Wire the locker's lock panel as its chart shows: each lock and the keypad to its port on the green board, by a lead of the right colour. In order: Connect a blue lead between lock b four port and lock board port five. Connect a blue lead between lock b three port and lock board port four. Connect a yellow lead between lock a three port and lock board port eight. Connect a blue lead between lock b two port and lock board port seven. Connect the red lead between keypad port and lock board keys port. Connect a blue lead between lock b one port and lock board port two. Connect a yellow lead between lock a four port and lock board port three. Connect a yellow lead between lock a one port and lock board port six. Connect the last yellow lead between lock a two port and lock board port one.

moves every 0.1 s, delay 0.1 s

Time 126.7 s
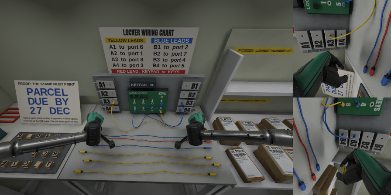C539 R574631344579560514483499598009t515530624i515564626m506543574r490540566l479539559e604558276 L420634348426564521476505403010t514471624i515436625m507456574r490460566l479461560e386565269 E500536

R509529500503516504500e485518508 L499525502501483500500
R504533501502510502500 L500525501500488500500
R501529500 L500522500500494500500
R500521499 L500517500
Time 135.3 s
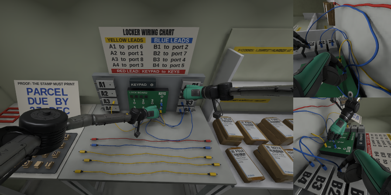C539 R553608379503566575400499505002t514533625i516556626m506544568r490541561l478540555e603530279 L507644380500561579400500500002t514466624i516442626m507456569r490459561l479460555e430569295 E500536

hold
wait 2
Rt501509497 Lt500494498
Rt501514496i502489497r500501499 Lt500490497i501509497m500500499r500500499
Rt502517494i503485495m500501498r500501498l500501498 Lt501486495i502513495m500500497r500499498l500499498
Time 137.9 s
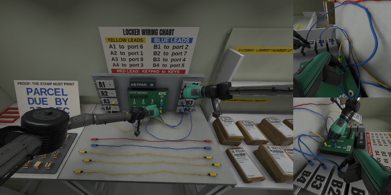C539 R554609381504566575400499505000t513535624i516557627m506545563r490543556l478542551e603530280 L507644382499561579400500499001t514465624i516442626m507455563r489457556l478458551e431569295 E500536

Rt501505499i501495499 Lt502491497i501510496m500500502r500500501l501501501
Rt500499500i500501500 Lt502500499i500500498m500502504r500500504l501503503
Rt500499500i499501500 Lt501506500i499493499m499501507r500501506l501502507
Rt500498500i499501500 Lt501507500i499492500r500501504l500501504
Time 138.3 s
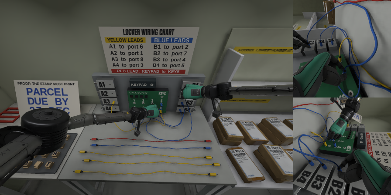C539 R554609381504566575400499505002t513534624i516558627m506545563r490543556l478542551e603530280 L507644382499561579400500499002t514465624i516442625m507455564r490458558l478459552e431569295 E500536

Rt501498500i500502500 Lt501507501i499492501m500500503r500501503l500500502
Rt501495500i499506499m500500501r500500501l500500501 Lt500503501i499496501m500500502r500500502l500500502
Rt502492500i499509499m500498504r500497503l501498503 Li500499500m500500502r500500502
Rt501495500i499507499m500497505r500498506l500499503 Lm500500502r500500502
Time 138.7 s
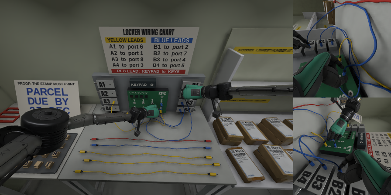C539 R554609381503566575400499505006t513531624i516560627m506545563r490543556l478542551e603530280 L507644382499561579400500499013t515473624i515434625m506456570r490459563l478461557e431569295 E500536

Rt502499500i500503499m500499507r500500504l501498505 Lm500500502l501500501
R499499499r500500503 L500499499m500500502r500501501
R499497496i500499500m500500503r500500502l500500503 L500498496m500500502r500501501
R500496492m500500502r500500502l500500502 L500495491m500500502
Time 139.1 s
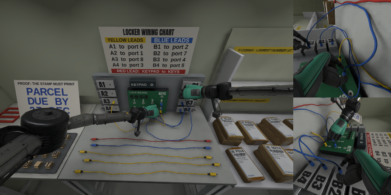C539 R553609381503566575400499505013t515527624i515567625m506543570r490541562l478539556e603530280 L507644381499561579400500499012t515472625i515434625m506456572r490459565l479461559e431568295 E500536

R500493483m500500502r500500502 L500490481r500501501
R500490475r500500502l501500501 L499484472e479481502
R498489469500505500500m500501502l501500501 L500479464500497500500
R498490467500511500500r500500502 L500475460500493499500
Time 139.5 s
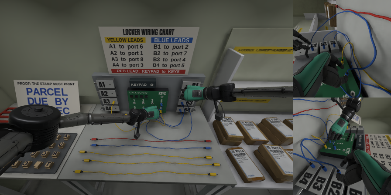C539 R553607374504566575400499505012t515528624i515566626m506543572r490541564l478539558e606528275 L507640374499561579400500499012t515472625i515434625m506456574r490460566l479461559e425564295 E500536

R497493468500515500500r500499501 L499477460499487499500
R497495471500517500500r500499501 L496479464500483499500
R498497473501518500500e516520479 L488484471500480500500
R501500475501518500500e514525481 L477490478500479500500e490499497
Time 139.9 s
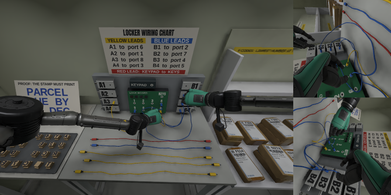C539 R553604362517566573403499524012t515528624i515566626m506543574r490540566l479539559e614529265 L505631359488561578401501484012t515472625i515434625m506456574r490460566l479461559e417558296 E500536

R506504478501518499500e510524485 L467496485500479500500e488501495
R510508482500519499500e506518491 L461499490500480499500e485503492
R513513485500519500500e502514497 L458501492500480499500e484507490
R516516488501519500500e500511500 L457501493501479500500e485505491
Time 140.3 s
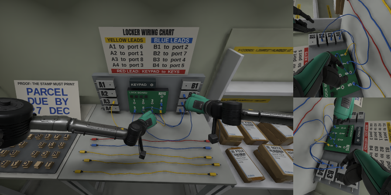C539 R555604353534565568411499545012t515528624i515566626m506543574r490540566l479539559e618538259 L495628352470562573408501461012t515472625i515434625m506456574r490460566l479461559e412558293 E500536

R518518489501518500500e499509503 L457502493500479500500e486505491
R518519489501518500500 L457501493500479500500e486504491
R518519489501518499500 L457502493500479499500e487504491
R518518490501519499500 L457501493501480499500e487503491
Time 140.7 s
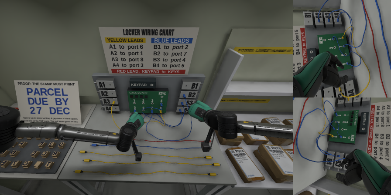C539 R562611348550565558425498566012t515528624i515566626m506543574r490540566l479539559e618542259 L477629349451562562423503437012t515472625i515434625m506456574r490460566l479461559e405560289 E500536

R519518490501519499500 L456501494501480500500e488502491
R519518490501519500500 L456501494500480500500
R519518490501518500500 L457501494500480500500
R519519490501518500500 L457502493500480500500
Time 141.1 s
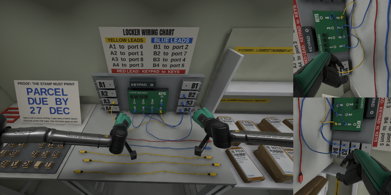C539 R571619342565564542448497585012t515528624i515566626m506543574r490540566l479539559e616545263 L456629345436562544446504416012t515472625i515434625m506456574r490460566l479461559e400561285 E500536

R518519491501519499500 L456501494501479500500e489500491
R517520492500519499500 L456501494500479499500e489499491
R514522494500519500500 L458502494500480499500e491499492
R511524496500518500500 L461506494500480499500
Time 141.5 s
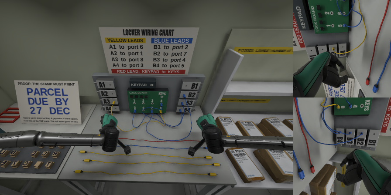C539 R579627338573563525472496596012t515528624i515566626m506543574r490540566l479539559e613550267 L438630342426563525472505404012t515472625i515434625m506456574r490460566l479461559e395562281 E500536

R507525498501518500500 L469515497500480500500
R504526500501518500500 L479525499500481500500
R501528501501513500500 L490532500500488500500
R500528501500507499500e483515513 L497534500
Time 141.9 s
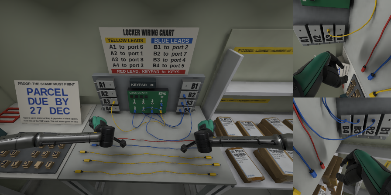C539 R583637336577564506497495600012t515528624i515566626m506543574r490540566l479539559e607556274 L425636340423564504499505400012t515472625i515434625m506456574r490460566l479461559e395565280 E500536

R500522499e489510508 L500528499
R500514499500500500500e494506504 L501518499
R500507499 L500508500
R500502500
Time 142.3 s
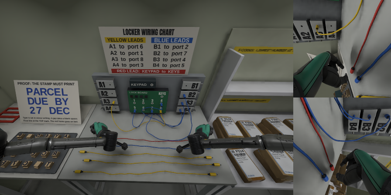C539 R583646336578563501503495600012t515528624i515566626m506543574r490540566l479539559e602561278 L424646339423563500504505400012t515472625i515434625m506456574r490460566l479461559e399570280 E500536

L500501500
hold
hold
R499502500 L500502500
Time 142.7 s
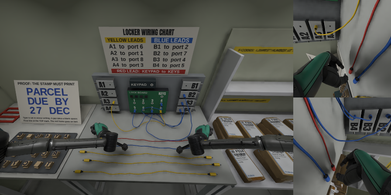C539 R583647336577563501503495600012t515528624i515566626m506543574r490540566l479539559e601561278 L424648339423564501503505400012t515472625i515434625m506456574r490460566l479461559e399571280 E500536

R499506501 L501506500
R499512501 L501512500
R499516501 L500515500e507505502
R499514500 L500513500
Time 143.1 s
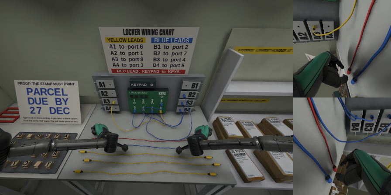C539 R582649336577563501503495600012t515528624i515566626m506543574r490540566l479539559e600563278 L425650339423564501503505400012t515472625i515434625m506456574r490460566l479461559e400572280 E500536

R499509500 L501509500
R500505500 L500505499
hold
Lt503501500
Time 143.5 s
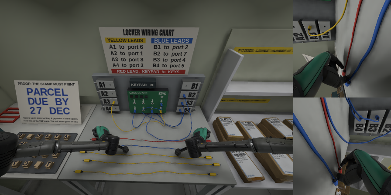C539 R582654337577563501503495600012t513528624i515566626m506543574r490540566l479539559e598565279 L425654340423564501503505400012t513472625i515434625m506456574r490460566l479461559e402574281 E500536

Rt503500500
hold
Ri500498500 Lt504500500
Rt503505500i501494500 Lt503495500i500504500
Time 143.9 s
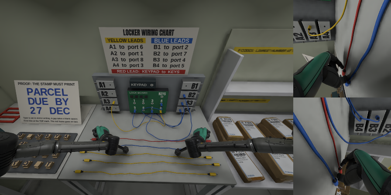C539 R582654337577563501503495600012t513528624i515566626m506543574r490540566l479539559e598565279 L425654340423564501503505400011t513472624i515434625m506456574r490460566l479461559e402574281 E500536

R501500500 Lt502496500
Rt502505500i500494499 Lt502495500i500504500
Rt502505500i501493499 Lt502495500i500505500
Lt502495500
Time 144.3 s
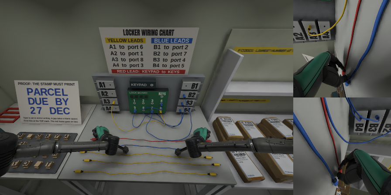C539 R582654337577563501503495600006t513531624i516561626m506543574r490540566l479539559e598565279 L425654340423564501503505400007t513469624i515437625m506456574r490460566l479461559e402574281 E500536

Rt502505500 Lt503495500i501505500
Rt502502499i500498499 Lt502495500i501506500
Rt502504499i501496499m500500498r500500498l500500499 Lt502495500i501507500
Rt502505499i501494499m500500497r500500497l500500497 Lt502496499i501505498m500500499r500500499
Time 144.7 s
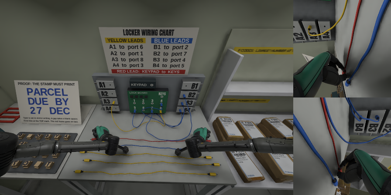C539 R582654337577563501503495600003t513533625i516558626m506543574r490540566l479539559e598565279 L425654340423564501503505400003t513466625i515440626m506456574r490460566l479461559e402574281 E500536

Ri501495499m500500497 L499501500t502495498i501505497m500500497r500499498l500500498
Rm500500497r500500497 Lr500500497
Lm500500497r500500497l500500497
Lm500500497r500500497
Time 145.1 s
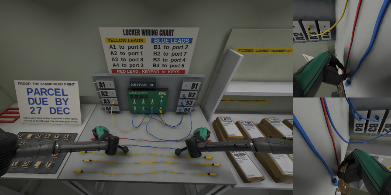C539 R582654337577563501503494600002t514533625i516557626m506544571r490540563l478539557e598565279 L425654340423564501503505400001t513465625i516441626m506456572r490460565l479461558e402574281 E500536

R500500499m500500499r500501499l500501499 L500499500
R500497499 L501496500
R499492500500500501500 L502490500
R497484500501497501500 L504481499500503500500
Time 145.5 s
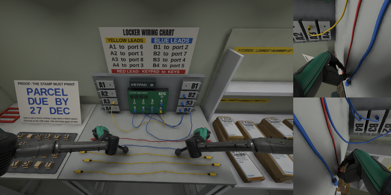C539 R582654337577563501503495600002t514534625i516558626m507544569r490540561l478540556e599565279 L425654340423564501503505400001t514465624i516441625m507456569r490460562l479461556e402573281 E500536

R494478499501494501500 L508474499500506500500
R490475498502489501500 L514470499500512501500
R486474499503485502500e515482492 L520468499500516501500e489482500
R481476500503483502500 L526470500500518501500e492482502
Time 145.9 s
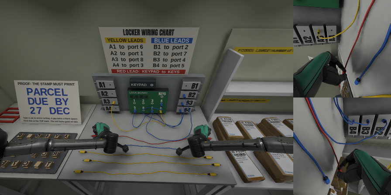C539 R580646337576564509495493600002t515534625i516558626m507544569r490541561l478540555e603561277 L428645340423563508495505400001t514465624i516441625m507456569r490460561l479461556e398569280 E500536

R478479501503482502500t499505498m500500499 L530472501500518501500e495485503
R476481502502482502500 L532474502500518501500e497487503
R474482503502483503500 L532474502500518501500e497487503
R474482503503483503500e509497489 L532473502500519501500e498486503
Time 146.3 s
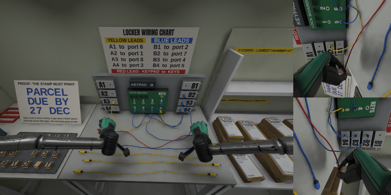C539 R571637338569566529471489595002t514534624i516558626m507544568r490541561l478540555e608555274 L440633341427562527469505405001t514465624i516441625m507456569r490460561l479461556e395563281 E500536

R474483503503482503500e510500487 L531474502499519501500
R475483503503482502500 L531473502499519501500
R474483504503482502500 L531474502500518501500
R474483504503483503500 L531473503500518500500t500496499m500500499r500499499l500499499
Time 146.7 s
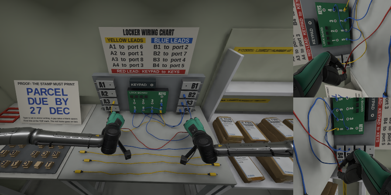C539 R560630340558566548449484584002t513534624i516558626m507544568r490541561l478540555e611553270 L453622342435562545445504416001t514465624i516441625m507456569r490460561l479461556e395557282 E500536

R475483504503483503500 L531474503500519500500
R474483504503482503500 L531473503500519500500e500483503
R475483504503482502500 L531474502500519501500
R475483504503482503500t501504499 L531474503499519501500
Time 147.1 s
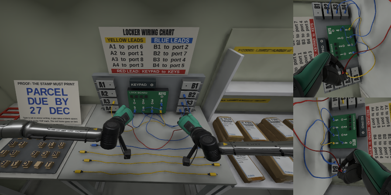C539 R549623342542566563431479569002t513534624i516558626m507544568r490541561l478540555e613550267 L466612344449561560426503433002t514465624i516441625m507456568r490459561l478460555e394552283 E500536

R475483505503482503500e502492498 L530474503499519501500
R475483506503482503500 L530473504500518500500
R476484507503482503500 L530473504500518500500
R478487510503483503500 L530475505500519500500
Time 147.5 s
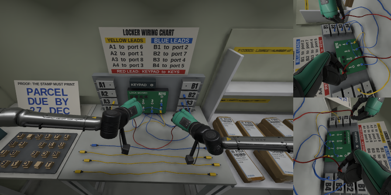C539 R539617345525564572418474551002t514534624i516558626m507544568r490541561l478540555e614548266 L477603345463561570412501452002t514465624i516441625m507456568r490459561l478460555e395545285 E500536

R480490514503483503500 L529477507500519501500e504481504
R482495520503482503500 L527483513500519501500e508482506
R486499522503483502500 L525490519499518500500e510484507
R490503520502486502500 L519497520499515500500
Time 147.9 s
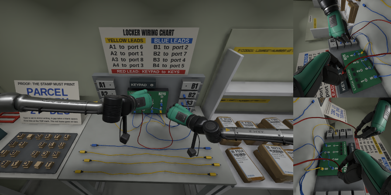C539 R529612350505562579409470529002t514534624i516557626m507544568r490541561l478540555e613548268 L490593348481561577403500476002t514465624i516441625m507456568r490459561l478460555e397538287 E500536

R492502518502489502500 L514499520500512500500
R491501515502489502500 L511502517500510500500
R490500514502490501500 L510501517500508500500
R493501514e491549487 L508501516500505500500
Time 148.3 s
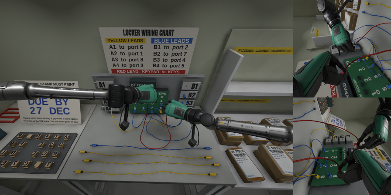C539 R523612358486558580406466508002t514534624i516557626m507544568r490541561l478540555e611557268 L499592357498561579400500498002t514465624i516441625m507456568r490459561l478460555e402535289 E500536

R499502515e488546487 L507501516
R501501515 L506501516
R500500515501499501500 L507500516
R497499515 L507501516
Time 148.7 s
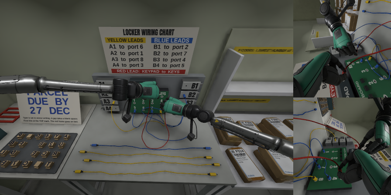C539 R522613364482558579406466504002t514534624i516557626m507544568r490541561l478540555e607573264 L502592363501561579400500502002t514465624i516441625m507456568r490459561l478460555e406533292 E500536

R496500518501499500500 L505501519
R497498524 L503501525
R499499524 L502500526
R500499518 L501499520
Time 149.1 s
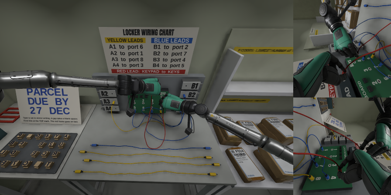C539 R521613372481558579406466502002t514534624i516557626m507544568r490541561l478540555e601579267 L505593372501561579400500502002t514465624i516441625m507456568r490459561l478460555e412532295 E500536

R500500510500500500500 L500499511
hold
L500499500
hold
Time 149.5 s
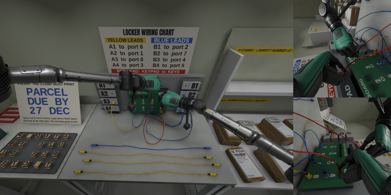C539 R521613377481558579406466502002t514534624i516557626m507544568r490541561l478540555e597581269 L505593377501561579400500502002t514465624i516441625m507456568r490459561l478460555e416530296 E500536

hold
hold
R501499502498500500500 L500500501498499500500
R501498505496500500500 L500500503496498500500
R501497506496500500500 L500500505495497500500
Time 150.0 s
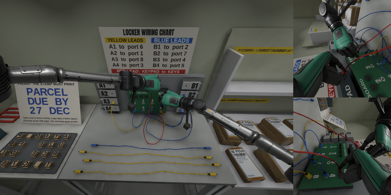C539 R521613377481558579406466502002t514534624i516557626m507544568r490541561l478540555e597580270 L505593377501562579400500501002t514465624i516441625m507456568r490459561l478460555e417529296 E500536

R501499505496500500500 L500500505495497500500
R501499505497500500500 L500499505
R500499505 L500499504
R499499504 L499500504
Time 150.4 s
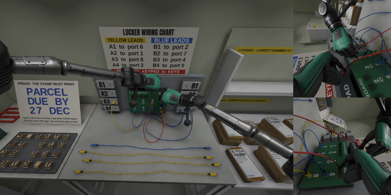C539 R522613379481563576406466504002t514534624i516557626m507544568r490541561l478540555e596578272 L505593379499566575400500498002t514465624i516441625m507456568r490459561l478460555e422524297 E500536

R500499504 L500499503
hold
hold
hold
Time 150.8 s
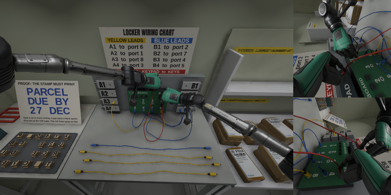C539 R522613381481563575406466504002t514534624i516557626m507544568r490541561l478540555e595579274 L505593381499567575400500498002t514465624i516441625m507456568r490459561l478460555e423523297 E500536

Rt501505499i501494498
Rt501509498i501490497m500500499r500501498l501500499 Lt499493498i501505499
Rt501513496i502487495m500500497r500501497l501501498 L499500502t499491497i501507498m500500498r500499498l501500499
R500501503t501514496i502486495 L499500503t499489497i501509498m500500497l500499498
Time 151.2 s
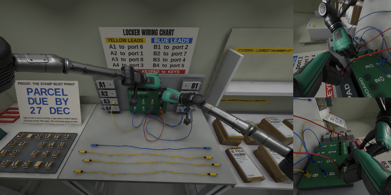C539 R522613381481563575406466504002t514533624i517557625m507544568r490541561l478540555e595579274 L505593381498566575400500498001t514465624i516441625m507456568r490459561l478460555e423523297 E500536

R500501504i502487495m500500497r500501497l500501498 L499500505t500489496i501510497r500499497
R500501506m500501498l500500498 L500501506t501488496i502512496m500500497l500499498
R501501507m500501498l500500498 L499501508t501487495i502513495r500499498
R501501508 L499501509m500499498r500499498l500500498
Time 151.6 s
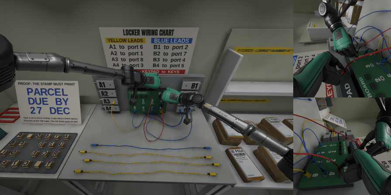C539 R521613382481563575406466504001t514534624i517556625m507544565r490542558l478542553e594579274 L505593382498566575400500498000t514464624i516442625m507456566r490458558l478459553e424522298 E500536

R501501509 L499501510
R501501510 L499502511i502512496m500499499
R501501511 L498502512
hold
